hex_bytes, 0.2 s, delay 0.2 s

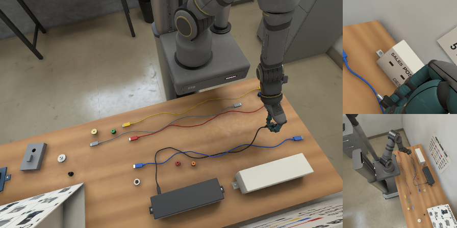R 316 665 309, 0 100 0, 34 0 -94, 7, tips 11 28 105, 15 46 106, 4 48 105. Base. Camera 769, -7 87 49, 100 8 0

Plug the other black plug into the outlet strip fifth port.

7618577087FD7F69DBFFF800800800800800800800800800800800800
